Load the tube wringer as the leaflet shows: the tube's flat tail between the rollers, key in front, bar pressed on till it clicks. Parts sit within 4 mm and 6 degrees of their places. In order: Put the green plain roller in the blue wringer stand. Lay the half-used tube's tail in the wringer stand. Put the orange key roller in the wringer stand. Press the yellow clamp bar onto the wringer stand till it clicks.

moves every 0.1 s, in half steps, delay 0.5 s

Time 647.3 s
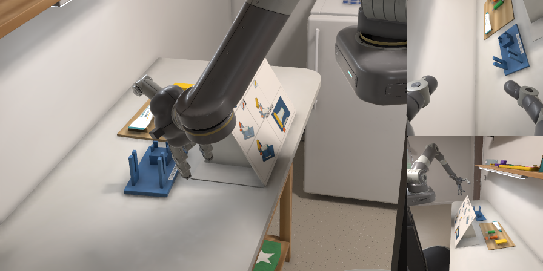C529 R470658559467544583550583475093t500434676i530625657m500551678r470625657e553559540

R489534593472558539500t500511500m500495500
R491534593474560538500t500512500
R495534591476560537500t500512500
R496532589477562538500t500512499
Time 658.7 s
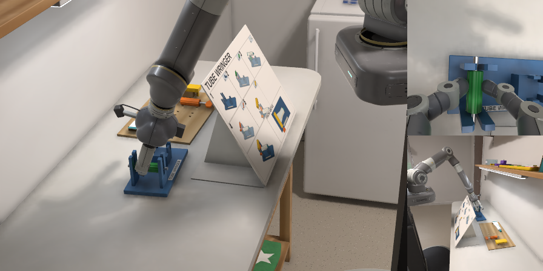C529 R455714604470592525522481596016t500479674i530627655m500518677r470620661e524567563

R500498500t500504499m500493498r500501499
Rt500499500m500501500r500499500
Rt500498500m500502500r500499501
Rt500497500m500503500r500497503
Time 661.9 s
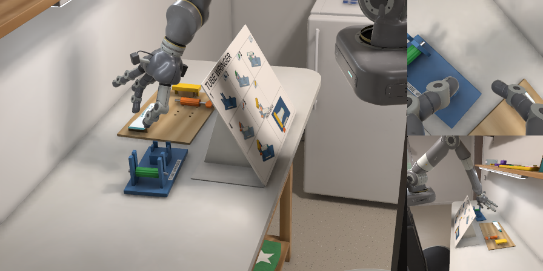C529 R452696641454588488452487587047t500464676i530625657m500534678r470624657e538552653

R501518598491466505500
R500518597491468505500
R497518591491470502500
R500516584493472501500
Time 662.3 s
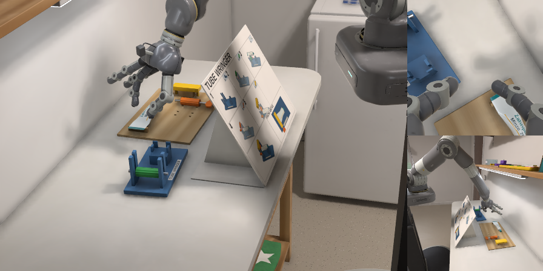C529 R451699658456586474434489574047t500464676i530625657m500534678r470625657e549566676

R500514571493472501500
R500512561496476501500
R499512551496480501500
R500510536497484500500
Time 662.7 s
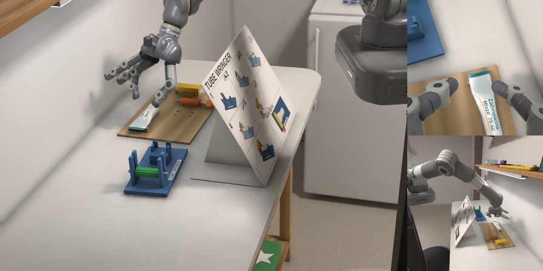C529 R451702680462582457417491555047t500464676i530625657m500534678r470625657e557587691

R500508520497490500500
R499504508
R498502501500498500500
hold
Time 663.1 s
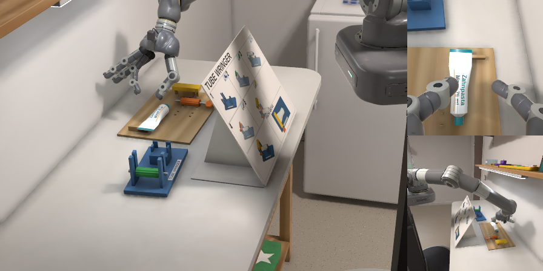C529 R451705695472580447408492537047t500464676i530625657m500534678r470625657e551604692

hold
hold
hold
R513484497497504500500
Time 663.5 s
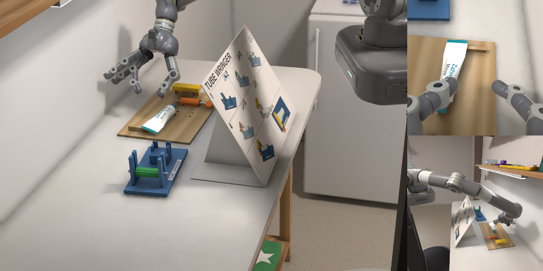C529 R451707700475578443405493531047t500464676i530625657m500534678r470625657e545613689

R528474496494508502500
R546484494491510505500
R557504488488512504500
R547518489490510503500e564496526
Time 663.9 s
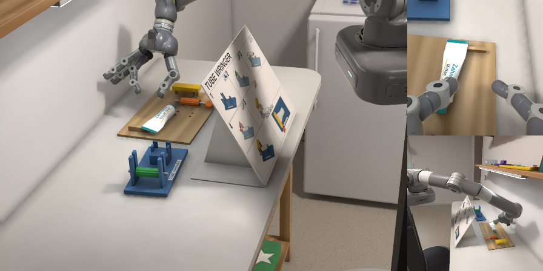C529 R451707699475578443405493531047t500464676i530625657m500534678r470625657e544614689

R528522491494508502500e542510518
R512514493
R503506498498500501500
hold
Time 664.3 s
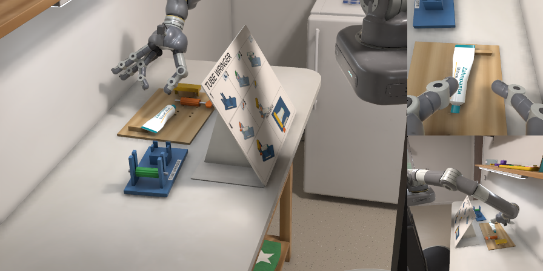C529 R459704698470575441407493537047t500464676i530625657m500534678r470625657e553608694

hold
R499512496
R495528491t500504499i500499501m500494499r500498501
R493540488t500502500i500499500m500498500r500501500
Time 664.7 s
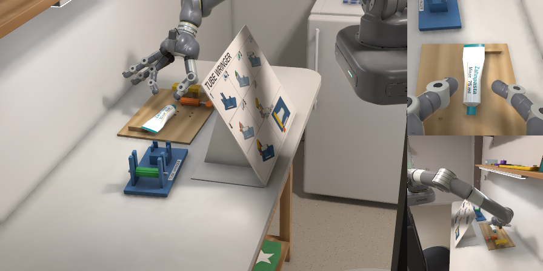C529 R464707696466572440410493542047t500464676i530625657m500534678r470625657e563608698

R493544488500498500500t500505499i500498501m500492498r500498502
R496542488t500499500i500500499m500501500r500501499
R496536488t500499501i500505496m500502501
R497526492i500505496r500501499
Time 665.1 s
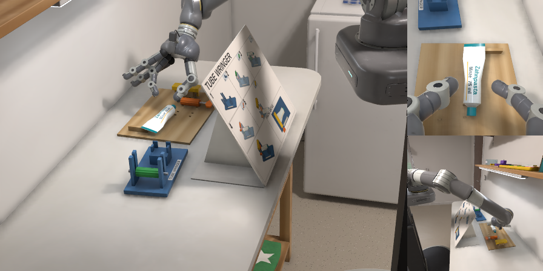C529 R464709696466572439409493542047t500464676i530625657m500534678r470624657e563609698

R498518494i500505496
R498510497i500503497
hold
R500500500
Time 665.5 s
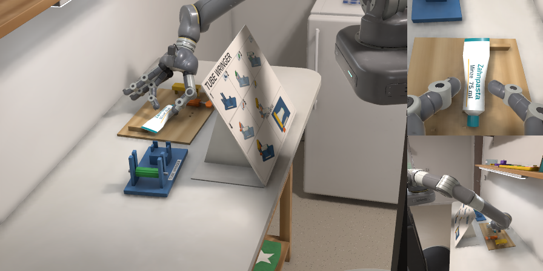C529 R463719693467572439409493541039t500467675i530619662m500529677r470623658e559615697

Ri500503497
Rt500505500i500503497m500496500
R500500500t500513500m500488500
R500502500t500507498i500502498m500491498r500498502
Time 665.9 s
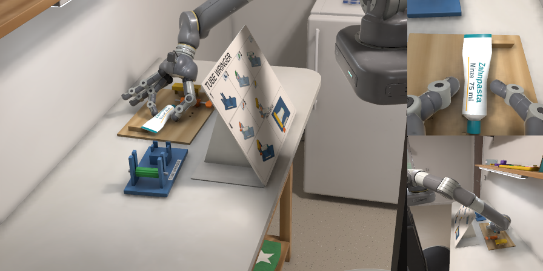C529 R462722692467572439409493541044t500465676i530623658m500532678r470625657e558619697

Rt500503500i500503497m500498500r500501500
R500502500t500505499i500503497m500493498r500500501
Rt500514496i500500499m500479493r500495504
Rt500523492i500497503m500467486r500492507
Rt500524490i500494505m500465484r500492506
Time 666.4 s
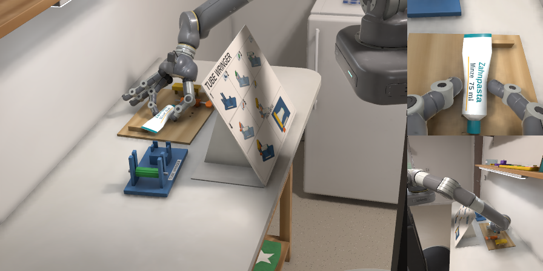C529 R462723692467572439409493541031t500472676i530621660m500526678r470624657e558619697

Rt500524490i500494505m500465484r500492506
R500498500i500493505r500492506
R500488500i500494504r500492505
R500474497i500496503r500492505
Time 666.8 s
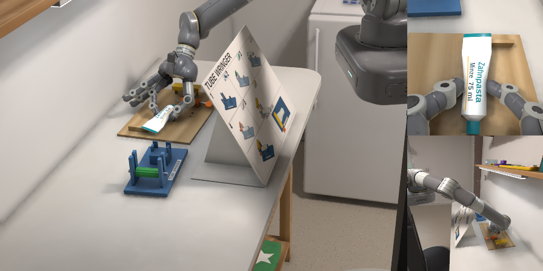C529 R462723692467572439409493541027t500474676i530619662m500524678r470621660e558619696

R500464480499498498500i500495503r500492505
R499462460498494497500r500492505
R498462438496492495500i500498501r500492504
R498464423495492494500i500497501r500495503
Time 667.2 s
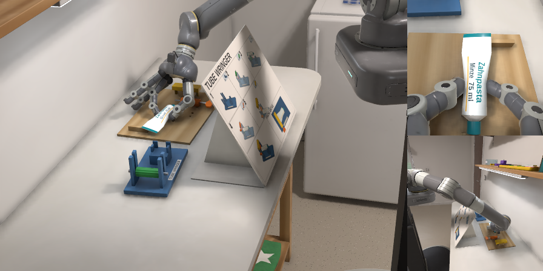C529 R462723692467572439409493541025t500475675i530611668m500524678r470612667e558619696

R499466414493492495500i500497502r500497501e496464495
R498466410493492495500i500496502r500497501e496470495
R497468408495492494500i500495502r500498501
R497470406497492492500i500498501r500497501
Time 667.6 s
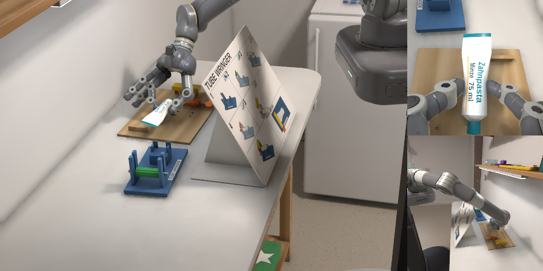C529 R462715686470572437408495539025t500475675i530605672m500524677r470602673e559612697

R496472404497492492500i500497501
R496476404499492493500i500496502
R496482407499492493500i500497501
R495488410499490493500i500497501e468486479
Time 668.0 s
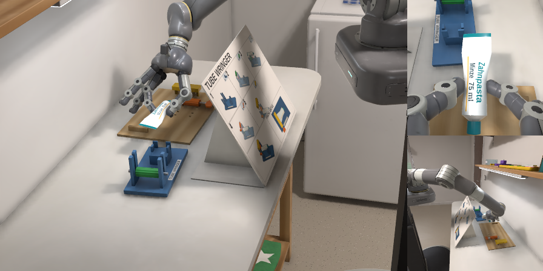C529 R462707667476570433406500533025t500475675i530602673m500524677r470597675e558604696

R496494420499492493500
R495500435501494494500
R496508452500496497500
R498514468499498498500
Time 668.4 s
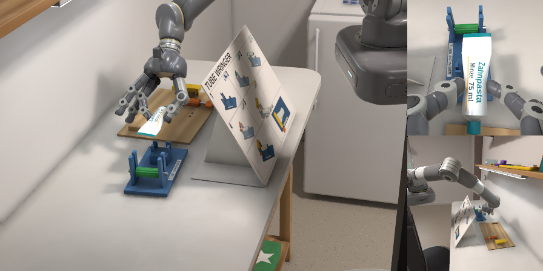C529 R461702645485571431404506528025t500475675i530598675m500524677r470594676e553595692

R500510484499498498500
hold
hold
hold
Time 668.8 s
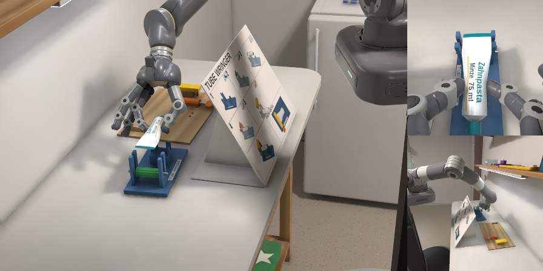C529 R461701628492572431403511522025t500475675i530595676m500524677r470594676e545592687

R500508500
R499518496
R499528496
R500534500
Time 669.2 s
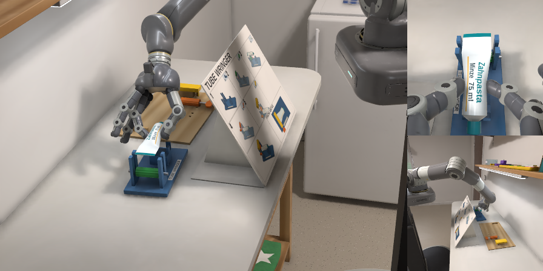C529 R461703625494572430403512521025t500475675i530595676m500524677r470594676e543593685

R500534500
R500530500
R502526499
R500518500
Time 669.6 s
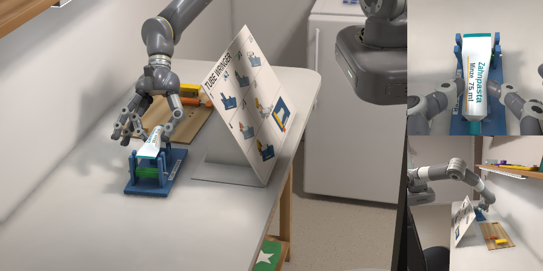C529 R460706625493571430403512521025t500475675i530595676m500524677r470594676e542595685

R500508500
hold
hold
Rt500512496m500481493
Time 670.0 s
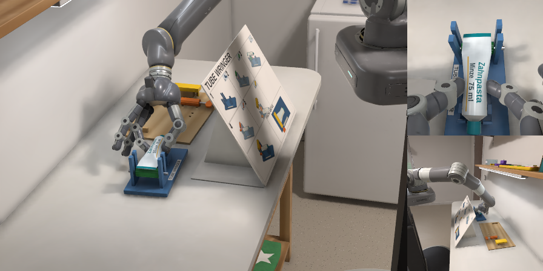C529 R460713625494571430403512521025t500475675i530595676m500524678r470594676e540600685

R500500500t500500501m500499500
Rt500498500m500501500
Rt500497500m500502500
Rt500497499m500503499
R502498499t500494500i500508496m500506500r500509496
R502484499t500494500i500519490r500517491
R500470500i500520488r500517491
